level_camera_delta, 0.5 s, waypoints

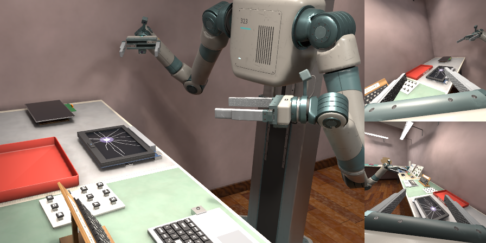R -167 250 1500, 1 17 -99, -100 4 0, 128. L 126 292 941, -93 10 35, 36 5 93, 128. Base. Camera 531, 1 34 94, 100 -3 0

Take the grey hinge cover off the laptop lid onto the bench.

R502498500500500500500 L502500500500500500500 B511486511
